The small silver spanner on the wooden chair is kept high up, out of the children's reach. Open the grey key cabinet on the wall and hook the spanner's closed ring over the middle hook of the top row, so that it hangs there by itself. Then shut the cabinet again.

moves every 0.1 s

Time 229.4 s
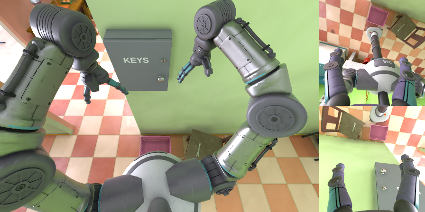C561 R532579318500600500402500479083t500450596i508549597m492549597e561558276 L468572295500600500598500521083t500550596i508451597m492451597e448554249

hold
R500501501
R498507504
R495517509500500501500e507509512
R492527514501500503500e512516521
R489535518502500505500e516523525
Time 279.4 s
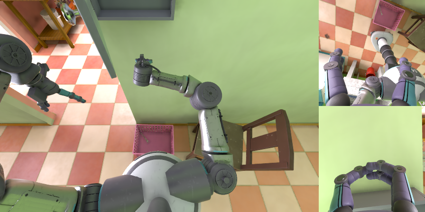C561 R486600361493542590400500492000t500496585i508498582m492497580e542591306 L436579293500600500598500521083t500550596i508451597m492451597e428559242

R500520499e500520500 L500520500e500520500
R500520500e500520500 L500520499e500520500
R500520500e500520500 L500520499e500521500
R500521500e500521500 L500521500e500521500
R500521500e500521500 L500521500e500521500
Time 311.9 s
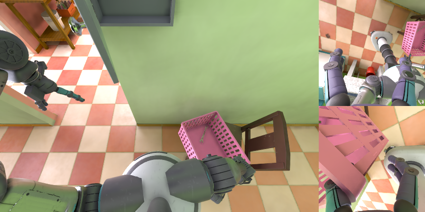C561 R580738242516593533465537414051t500468596i508530597m492530597e589652254 L436578293500600500598500521083t500550596i508451597m492451597e429558243

hold
Rt500501500
Rt500501500
hold
Rt500501500
hold
R500499500
R500495500
R500491500
R500486500
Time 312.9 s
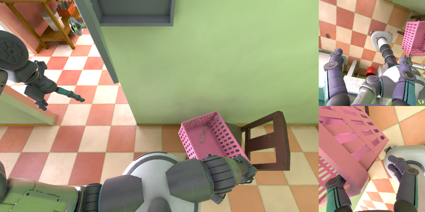C561 R580736242516593533465537414050t500469596i508530597m492530597e590651254 L436578293500600500598500521083t500550596i508451597m492451597e429558243

R500482499
R500478500
R500476500
R500476500
R500478500
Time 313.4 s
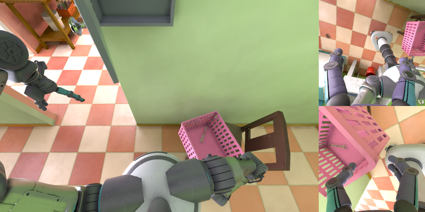C561 R580724242516593533465537414050t500469596i508530597m492530597e596643256 L436578293500600500598500521083t500550596i508451597m492451597e429558243

R500481500
R500484500
R500491500
hold
hold
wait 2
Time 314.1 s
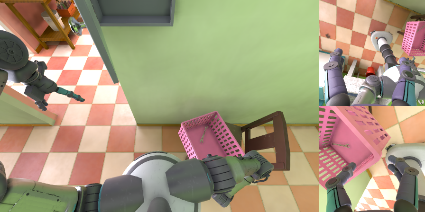C561 R580719242516593533465537414050t500469596i508530597m492530597e598639257 L436578293500600500598500521083t500550596i508451597m492451597e429558243

R505493507
R511485516
R516478524
R519474529
R520472531
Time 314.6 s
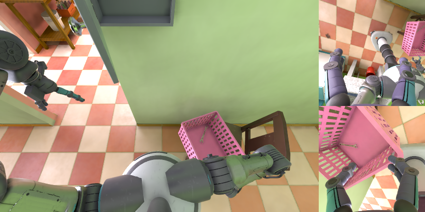C561 R587708253516593533465537414050t500469596i508530597m492530597e603625260 L436578293500600500598500521083t500550596i508451597m492451597e429558243

R518473530
R515478524
R511484517
R506491509
hold
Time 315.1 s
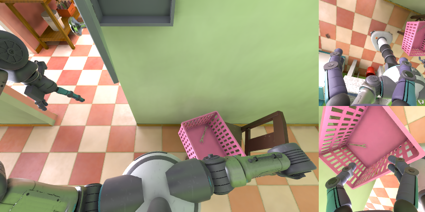C561 R593700262516593533465537414050t500469596i508530597m492530597e605609258 L436578293500600500598500521083t500550596i508451597m492451597e429558243

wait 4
R501500500
hold
hold
hold
R500500500500499500500
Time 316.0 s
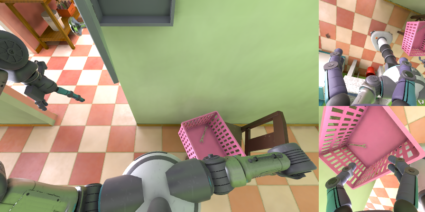C561 R594700262516593533465537414050t500469596i508530597m492530597e605609258 L436578293500600500598500521083t500550596i508451597m492451597e429558243

R500501501500497500500
R499503503499494500500
R498505506499489499500
R497506508499484499500
R495508511499479499500
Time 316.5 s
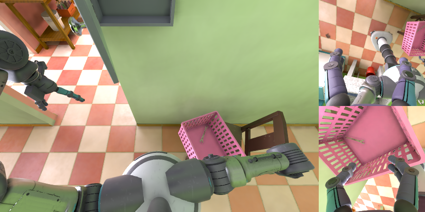C561 R593702265510593534483535408050t500469596i508530597m492530597e605610259 L436578293500600500598500521083t500550596i508451597m492451597e429558243

R495509514499474498500
R494510516499469496500
R494510519500465495500
R494510521501461495500
R494510523502457494500
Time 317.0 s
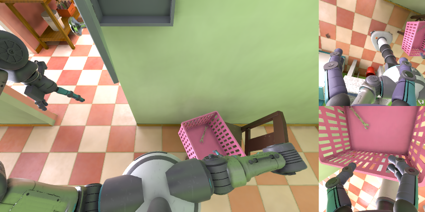C561 R589708275495593535545534417050t500469596i508530597m492530597e605613260 L436578293500600500598500521083t500550596i508451597m492451597e429558243

R494510525502454492500
R495509526504451491500
R495507528505449490500
R497505530506447489500
R499503531507445488500
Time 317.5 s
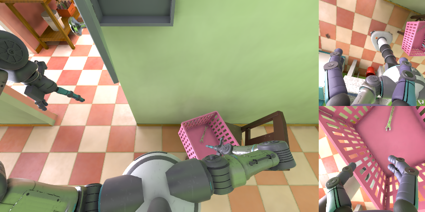C561 R587712290480593530597524492050t500469596i508530597m492530597e604618264 L436578293500600500598500521083t500550596i508451597m492451597e429558243

R501501531508443487500
R503498532508443486500e495504515
R505495532508444486500e494502516
R507491533508445486500e494501516
R510489531507446486500
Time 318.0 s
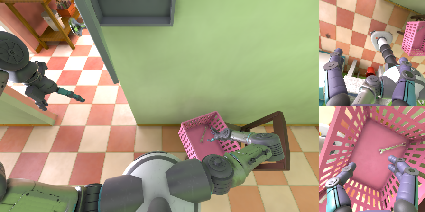C561 R590710307477595520556496583050t500469596i508530597m492530597e601621271 L436578293500600500598500521083t500550596i508451597m492451597e429558243

R511485531506447487500
R512483529505449488500
R513480527504452488500
R514478525503455489500e494494514
R514477523502459490500e494493514
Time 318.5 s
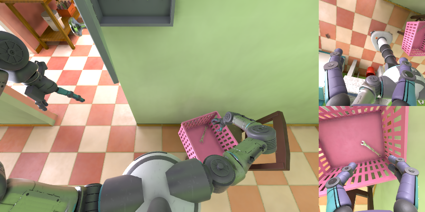C561 R597700322485599509468487594050t500469596i508530597m492530597e598619278 L436578293500600500598500521083t500550596i508451597m492451597e428558243

R514476521501463491500e494492512
R513477517500466492500
R512478514499470493500
R511479512499474494500
R509481510499478495500
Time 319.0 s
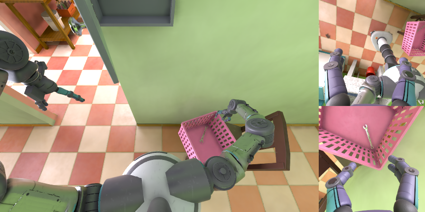C561 R604688330495600502421495562050t500469596i508530597m492530597e596616283 L436578293500600500598500521083t500550596i508451597m492451597e429558243

R507484508499482496500
R506487505499487497500
R504490503499491498500
R502494502499495499500
R501498501500498499500
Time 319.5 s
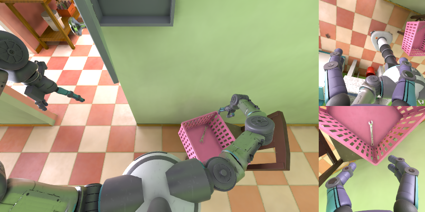C561 R606682332499600500411499546050t500469596i508530597m492530597e595614284 L436578293500600500598500521083t500550596i508451597m492451597e429558243

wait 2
Rt500499500
Rt500497500i500503500m500502500
Rt500491502i500508501m500508501
Rt500485501i500515500m500515501
Rt500486500i500516499m500517500
Rt500488499i500512499m500512499
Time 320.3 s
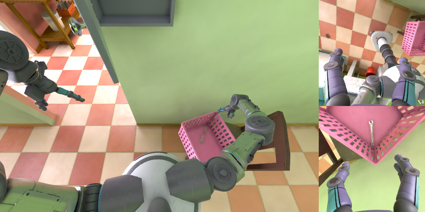C561 R606683332499600500411499546076t500456597i508543598m492544598e595614284 L436578293500600500598500521083t500550596i508451597m492451597e429558243

hold
Rt500497499
hold
Rt500501500i500499500m500499500
R499500499t500505500i500495500m500495500
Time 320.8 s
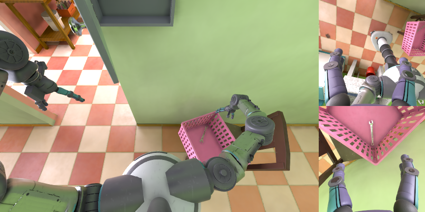C561 R606683332499600500411499546083t500451596i508548597m492548597e595614284 L436578293500600500598500521083t500550596i508451597m492451597e429558243

R498500498t500508499i500492499m500492499
R497501497t500510496i500490496m500490496
R496501497500501501500t500510493i500490492m500490492
R497501497t500509491i500489490m500489490
R497501497t500509490i500490490m500490490
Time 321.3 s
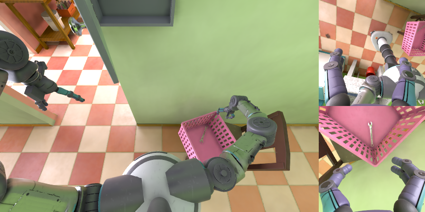C561 R604683331499600500412499547055t500466589i508532589m492532589e596614283 L436578293500600500598500521083t500550596i508451597m492451597e429558243

Rt500509493i500490494m500490494
Rt500510496i500490497m500490497
Rt500509499i500490499m500490499
Rt500509500i500495500m500495500
Rt500505500i500500499m500500499
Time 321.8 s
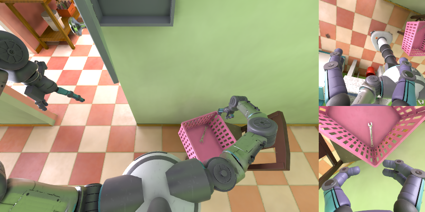C561 R604683331499600500412499547030t500479584i508520585m492520585e596614282 L436578293500600500598500521083t500550596i508451597m492451597e429558243

Rt500509497i500497498m500497498
Rt500497500i500498500m500498500
Rt500499500
Rt500501500i500497500m500497500
R500501500t500500501i500499500m500499500 L500502500
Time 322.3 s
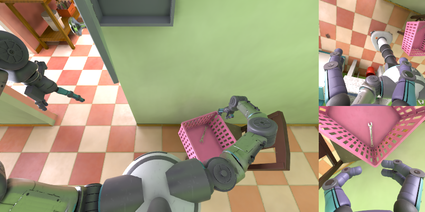C561 R604683331499600500412499547025t500481584i508517585m492517585e596614282 L436578293500600500598500521083t500550596i508451597m492451597e429558243

R500505500t500504499i500496499m500496499e500504501 L500505500e500506500
R500509500t500500501i500501500m500501500e500509500 L500508500e501510501
R500512500e500513500 L500512500e501514501
R500515499e500516500 L500516500e500516500
R500519500t500499500e500519500 L500519499e500519499
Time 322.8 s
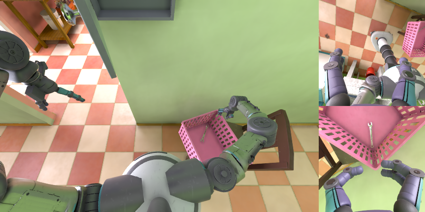C561 R604683331499600500412499547024t500482585i508518584m492517584e596612283 L436578293500600500598500521083t500550596i508451597m492451597e429557243

R500522500e499522501 L500522499e499521499
R500525500e499523502 L500525500e498522499
R500525500e499522502 L500525500e498521499
R500522500e499521501 L500522500e499520499
R500519500e500520500 L500519500e500520500
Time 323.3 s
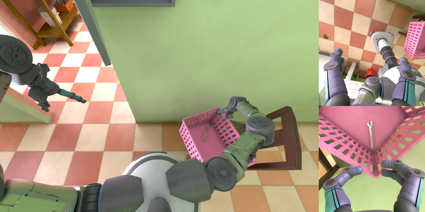C561 R604685331499600500412499547025t500481584i508518584m492518584e595613283 L436580293500600500598500521083t500550596i508451597m492451597e428558242

R500519500e500520500 L500519500e500520500
R500519500e500519500 L500519499e501520500
R500519500e500520500 L500519499e501521500
R500520500e500521499 L500520500e500521500
R500520500e500521500 L500520500e500520500
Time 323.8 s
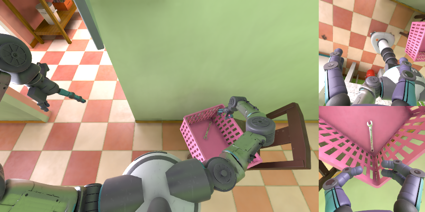C561 R604685331499600500412499547025t500481584i508518584m492518584e595613283 L436579293500600500598500521083t500550596i508451597m492451597e428557243

R500521499e500520500 L500521500e500520500
R500520500e500520500 L500521500e500521500
R500519500e500521500 L500520500e500521500
R500521500e500521500 L500520500e500521500
R500521499e500521500 L500520499e500521500
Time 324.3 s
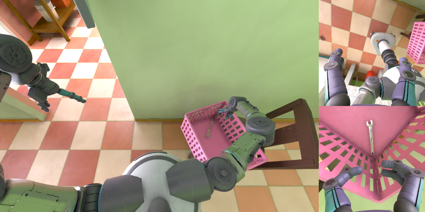C561 R604685331499600500412499547025t500481584i508518584m492518584e595613283 L436579293500600500598500521083t500550596i508451597m492451597e428557243

R500520500e500521500 L500520499e500521500
R500520500e500521500 L499521500e500521500
R500520500e500521500 L500521500e500521500
R500521500e500521500 L500521500e500521500
R500521500e500521500 L500520500e500521500
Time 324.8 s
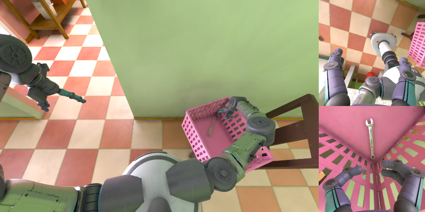C561 R604685331499600500412499547025t500481584i508518584m492518584e595613283 L436579293500600500598500521083t500550596i508451597m492451597e428557242

R500521500e500521500 L500521500e500521500
R500520500e500521500 L500520500e500521500
R500520500e500520500 L500520499e500520500
R500520499e500520500 L500520500e500520500
R500520500e500520500 L500520500e500520500
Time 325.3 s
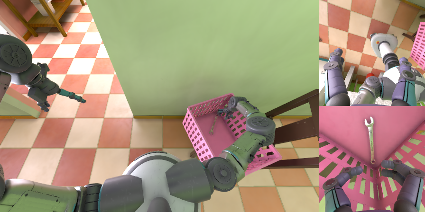C561 R604685331499600500412499547025t500481584i508518584m492518584e595613283 L436579293500600500598500521083t500550596i508451597m492451597e428558242

R500520500e500520500 L500520500e500520500
R500519500e500520500 L500520499e500520500
R500519500e500520500 L500520499e500520500
R500520500e500520500 L500519500e500520500
R500519500e500520500 L500518500e501520501
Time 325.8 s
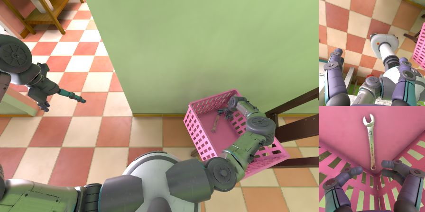C561 R604685331499600500412499547025t500481584i508518584m492518584e595613283 L436579293500600500598500521083t500550596i508451597m492451597e428558242

R500520500e500521500 L500520500e500521500
R500521499e500521500 L500521500e500521500
R500519500e501520499 L500519500e501520500
R500515500e502519498 L500516500e502520501
R500512500e502515498 L500512500e502517502
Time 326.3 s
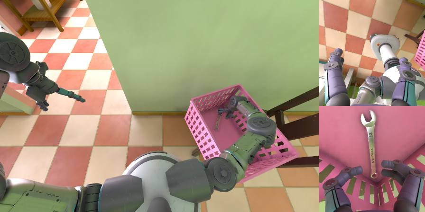C561 R604684331499600500411499547025t500481584i508518584m492518584e596613283 L436578293500600500598500521083t500550596i508451597m492451597e428557243

R500508500e501510499 L500508500e501511501
R500504499e500505500 L500504500e500505500
hold
hold
R500509501
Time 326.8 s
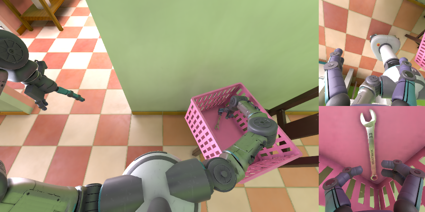C561 R604683331499600500412499547025t500481584i508518584m492518584e596613283 L436578293500600500598500521083t500550596i508451597m492451597e429558243

R500518503500500499500
R500524503
R501526503
R500525502
R500521502
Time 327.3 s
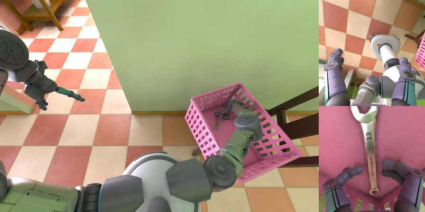C561 R604696332499600500412499547025t500481584i508518584m492518584e590620288 L436578293500600500598500521083t500550596i508451597m492451597e429558243

R500516501
R500512500
hold
hold
L500500500
Ri500500501m500500501
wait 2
Rt500502501i500499501m500499501
Rt500505500i500495500m500495500
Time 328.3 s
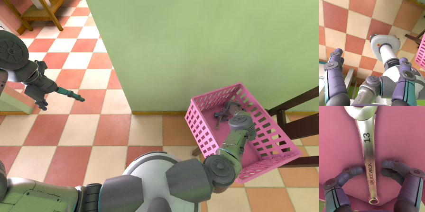C561 R604700332500600501411499547024t500482584i508517584m492517585e587625290 L436578293500600500598500521083t500550596i508451597m492451597e429558243

hold
Ri500495500m500495500
Rt500502501i500495501m500495501
Rt500502501m500496501
Rt500502501i500496501m500496501
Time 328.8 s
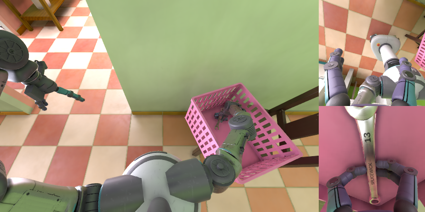C561 R604700332499600501411499547012t500487584i508510585m492510585e588625290 L436578293500600500598500521083t500550596i508451597m492451597e429558243

R500502499t500503500i500495500m500495500
Rt500498500i500497500m500499500
Rt500503498i500497498m500497498
Rt500508495i500495496m500494496
Rt500512493i500493496m500492496
Rt500511494
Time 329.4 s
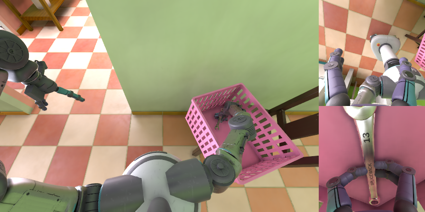C561 R604700332500600501412499547008t500489582i508508583m492508583e587625290 L436578293500600500598500521083t500550596i508451597m492451597e429558243

Ri500492497m500492497
Rt500510496i500491496m500491496
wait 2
R500498500
R500494500
R500490500
R500487500t500509494i500493496m500493496
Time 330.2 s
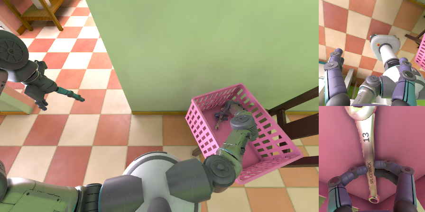C561 R604698332500600500411499547007t500489585i508507584m492507584e589623290 L436578293500600500598500521083t500550596i508451597m492451597e429558243

R500484500t500507495i500496498m500496498
R500481500t500504496i500499500m500499500
R500478500t500503497i500500501m500500501
R500478500
R500486499m500499500
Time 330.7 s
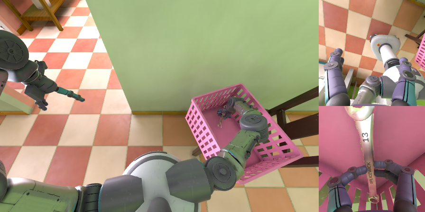C561 R604688332499600500412499547008t500488585i508508584m492508585e593615286 L436578293500600500598500521083t500550596i508451597m492451597e429558243

Rt500504497i500499499
Rm500498499
hold
R500499500
R500497500 L500498499
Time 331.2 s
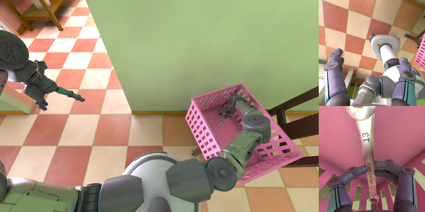C561 R604687332500600500412499547009t500488584i508508584m492508585e593615286 L436578293500600500598500521083t500550596i508451597m492451597e429558243

R500494500e501496499 L500495499e500495499
R500491500e500492499 L500491500e500490500
R500487500e500488500 L500487500e500486500
R500483500e500484500 L500484500e500483500
R500480499e500480500 L500480500e500480500
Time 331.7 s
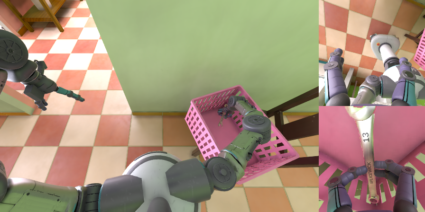C561 R604686332499600500412499547009t500488584i508508584m492508585e594615285 L436577293500600500598500521083t500550596i508451597m492451597e429558243

R500477499e501478499 L500477500e500479501
R500474500e501477498 L500474500e502478502
R500474500e501477499 L500474500e502478501
R500476500e500477500 L500476500e501478500
R499478500e500478500 L499479500e500478499
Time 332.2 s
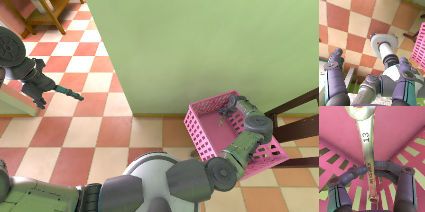C561 R604685332499600500412499547009t500488584i508508584m492508585e594614285 L436576293500600500598500521083t500550596i508451597m492451597e430558244

R499478500e500478500 L499478499e500479500
R500479500e500479500 L500479499e500480500
R500481500e500481500 L500481500e499480500
R500480500e500480500 L500480500e499479500
R500478499t500504496i500499500e500478500 L500478500e500479500
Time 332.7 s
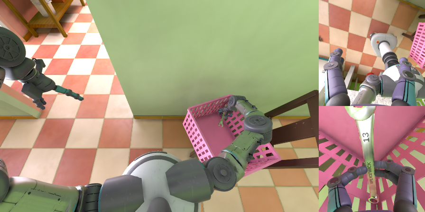C561 R604685332499600500412499547009t500488584i508508584m492508585e594615285 L436576293500600500598500521083t500550596i508451597m492451597e429558244

R500478500e500478500 L500479500e500479500
R500478500e500479500 L500479500e500479500
R500479500e500479500 L500479499e500479499
R500480500e500480500 L500480499e500479499
R500478500e500479500 L500479500e500479500
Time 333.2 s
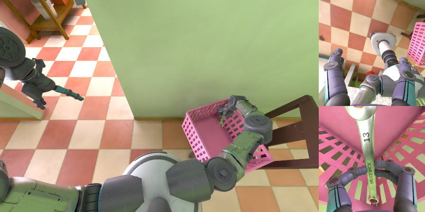C561 R604685332499600500412499547009t500488584i508508584m492508585e594614285 L436576293500600500598500521083t500550596i508451597m492451597e429558243

R500478500e500479500 L499479500e500479500
R500478500e500479500 L500478500e500479501
R500479500e500479500 L500479500e500479500
R500478499e500478500 L500478500e500479500
R500479499e500479500 L500479499e500479499
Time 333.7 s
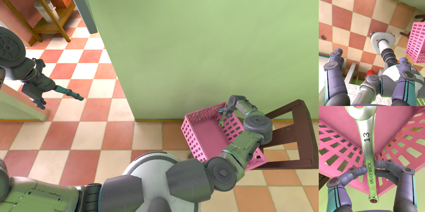C561 R604685332499600500411499547009t500488584i508509585m492508585e594614285 L436576293500600500598500521083t500550596i508451597m492451597e430558244

R500479500e500480500 L500479499e500479500
R500479500e500479500 L500479500e500479500
R500478500e500479500 L500479500e500479500
R500479500e500479500 L500479500e500479500
R500480500e500479500 L499479500e499479500
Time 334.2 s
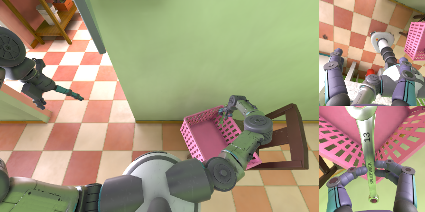C561 R604685332499600500412499547009t500488583i508509585m492508585e594614285 L436576293500600500598500521083t500550596i508451597m492451597e430558244

R500478500e500478500 L499478500e500479500
R500477500e500478500 L500478499e500479500
R500479499e500479500 L500479499e500479500
R500479499e500479500 L500479500e500479500
R500479500e500479500 L500480500e500479500
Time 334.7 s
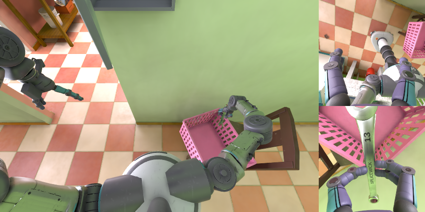C561 R604685332499600500412499547009t500488583i508509585m492508585e594614285 L436576293500600500598500521083t500550596i508451597m492451597e429558244

R500480500e500480500 L500480500e500480500
R500482500e499482501 L500482500e499480499
R500485500i500497499m500496498e498483502 L500486500e497481498
R500489500t500506497i500495498m500494497e499487502 L500490499e497486498
R500493500e500493500 L500493499e499493499
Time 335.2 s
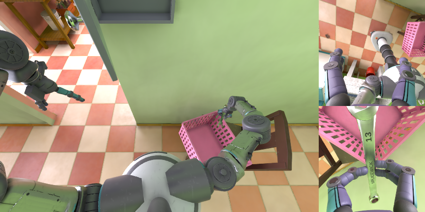C561 R604687332499600500412499547009t500489582i508509585m492509585e593615286 L436578293500600500598500521083t500550596i508451597m492451597e429558243

Rt500506497i500494497m500493496
hold
Rt500507497i500492496m500492495
hold
Rt500508497i500491495m500491494
